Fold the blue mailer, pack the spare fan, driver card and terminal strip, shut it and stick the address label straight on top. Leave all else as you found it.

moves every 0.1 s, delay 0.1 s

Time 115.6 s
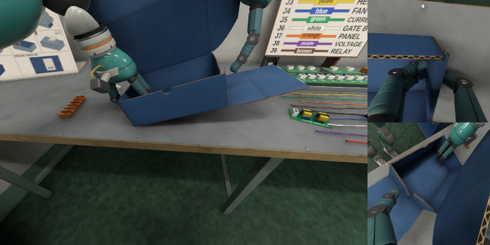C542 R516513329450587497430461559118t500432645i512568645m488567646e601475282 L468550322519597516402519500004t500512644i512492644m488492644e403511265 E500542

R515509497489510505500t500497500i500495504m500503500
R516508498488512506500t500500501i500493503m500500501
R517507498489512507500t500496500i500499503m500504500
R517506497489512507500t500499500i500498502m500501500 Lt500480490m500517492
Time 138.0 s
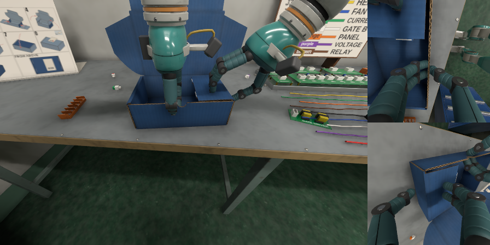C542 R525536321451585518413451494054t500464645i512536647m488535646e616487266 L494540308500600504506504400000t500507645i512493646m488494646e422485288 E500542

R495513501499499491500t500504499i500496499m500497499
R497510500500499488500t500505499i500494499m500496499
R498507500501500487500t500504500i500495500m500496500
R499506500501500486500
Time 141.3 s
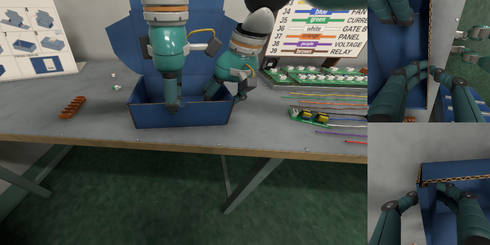C542 R525548323490598515401491493021t500482644i512521646m488520646e598486281 L494540308500600504506504400000t500507645i512493646m488493646e422485288 E500542

Rt500519491i500481493m500483494
hold
R502502501t500521490i500480493m500482493
hold
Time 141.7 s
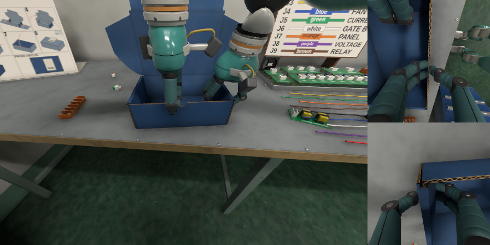C542 R525548323490598515401491493018t500483643i512518645m488518645e598486281 L494539308500600504506504400000t500507645i512493646m488493646e422485288 E500542

Rt500522490i500482494m500483494
hold
hold
Rt500518491i500489496m500489497
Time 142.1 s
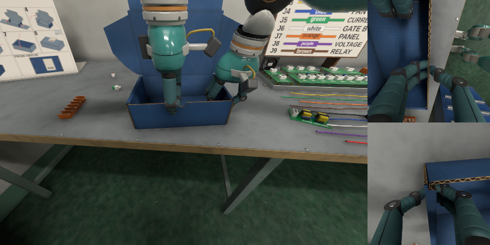C542 R526549323491598515401492493004t500489642i512510643m488510643e598486281 L494539307500600504506504400000t500507645i512493646m488494646e421485288 E500542

Ri500488496
R498499500500500504500t500519491m500488496
R499499500500500508500i500487495m500487495
R500499500500500511500
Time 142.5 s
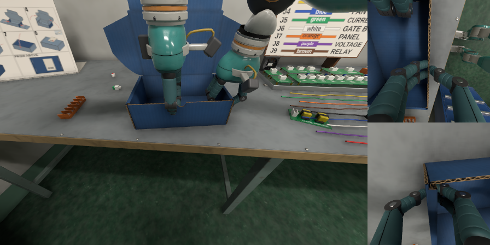C542 R526549323488598515401489493004t500489642i512510644m488510644e599486280 L494539307500600504506504400000t500507645i512493646m488494646e422485288 E500542

R501499500499500512500t500520490i500486494m500486494
R501498500499499513500t500517492i500488495m500487495
R501498501499499513500t500519491i500486494m500485494
R501498501500500512500t500516492i500488494m500487494
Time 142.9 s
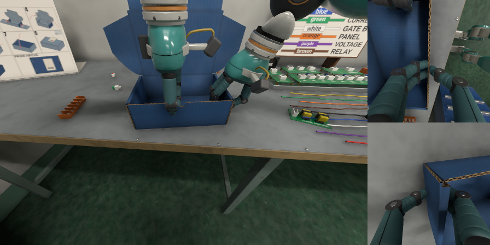C542 R527548323471595514404472493004t500490642i512510645m488511645e605488275 L494539307500600504506504400000t500507645i512493646m488494646e421485288 E500542

R501498500500500512500t500518491i500485493m500484493
R501499500499500509500t500519490i500484492m500482491
L501502500
R499499500
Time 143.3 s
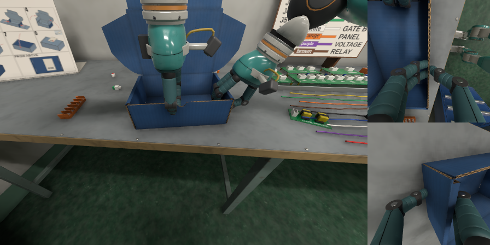C542 R527548324458590513409459493004t500491642i512511645m488512646e610490270 L494539307500600504506504400000t500507645i512493646m488494646e421485288 E500542

Rt500518491
hold
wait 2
R498500499500500494500
R497501499501500487500
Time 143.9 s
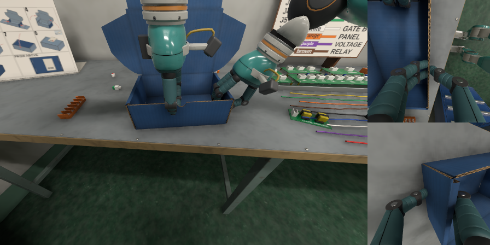C542 R527548324459590513409460493004t500491642i512511645m488512646e610490270 L494539307500600504506504400000t500507645i512493646m488494646e421485288 E500542

R496502500501500484500
R496502500501500483500
R497503499501500483500
R497504499501500483500
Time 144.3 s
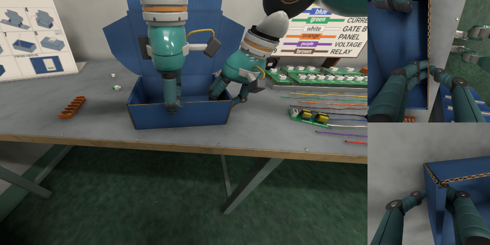C542 R526549324481597515402482492003t500490643i512510645m488511645e603488277 L494540307500600504506504400000t500507645i512493646m488494646e421485288 E500542

R497506499501500482500
R497506499501500483500
R498506499500500489500t500520489i500486494m500486494
hold
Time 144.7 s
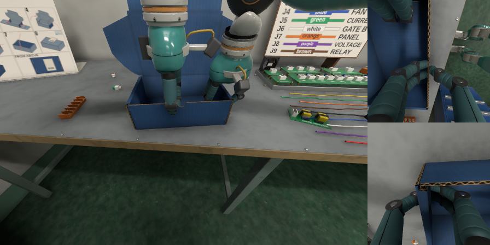C542 R526549324504598517400506492003t500488644i512509644m488509644e592485284 L494540308500600504506504400000t500507644i512493646m488494646e422485288 E500542

hold
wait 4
R500505500500500500500t500511495i500493498m500494498
R500504501500500501500t500501500i500499500m500499500
R500504501499499502500t500499500i500501500m500501500
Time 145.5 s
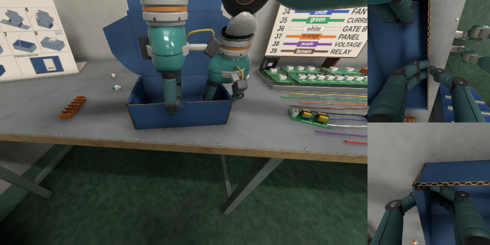C542 R526549324505598517401507492004t500488644i512509644m488509644e591485285 L494540308500600504506504400000t500507644i512493646m488494646e421485288 E500542

R501503502499499502500
R501498502500499502500t500500499i500502500m500502500
R501490502500500503500t500501499i500501500m500501500
R501476502500500507500t500493500i500510501m500509501
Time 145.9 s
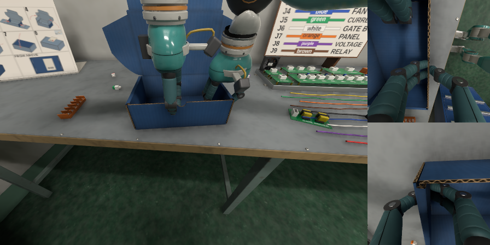C542 R525548324501599516400503491009t500485644i512511644m488511644e592485284 L494539307500600504506504400000t500507644i512493646m488494646e421485288 E500542

R503465501499500510500t500494500i500508501m500506501
R509458500499500511500t500487501i500513502m500512502
R516458498499501510500t500494501i500506502m500507502e528479489
R528468495498503505500t500491501i500510501m500512501e530479485
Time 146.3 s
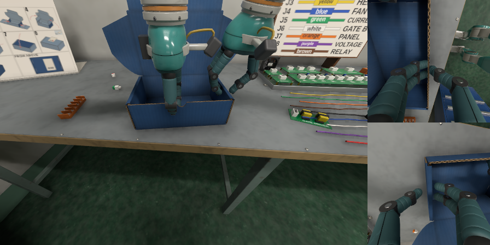C542 R528532324487598516401489491027t500476645i512521646m488519645e600480281 L494539307500600504506504400000t500507644i512493646m488494646e422485288 E500542

R541478492498505500500t500497501i500506501m500507501 L500501501
R551487489498507498500t500492500i500509500m500510500 L499502508500502500500
R555492488498507497500t500497500i500504500m500504500 L497502516500504500500
R556495488498507497500t500492500i500508500m500508500 L496501520500505500500
